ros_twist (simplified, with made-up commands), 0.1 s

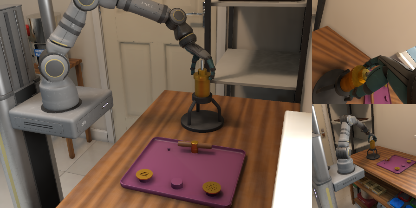R 547 196 195, -1 0 -100, 95 -31 -1, 67, tips 13 -1 105, 18 79 106, 3 80 106. Base. Camera 856 -967 636, -36 84 -42, 93 37 -5

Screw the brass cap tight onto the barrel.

twist: {linear: {x: -0.011, y: 0.002, z: -0.006}, angular: {x: 0.01, y: 0.03, z: 1.79}}
gripper: {position: 0.067}
thumb: {thumb_x: 0.000, thumb_y: 0.000, thumb_z: 0.000}
index: {index_x: 0.000, index_y: 0.000, index_z: 0.000}
middle: {middle_x: 0.000, middle_y: 0.000, middle_z: 0.000}
cmd_vel: {linear: {x: 0.000, y: 0.000}, angular: {z: 0.00}}
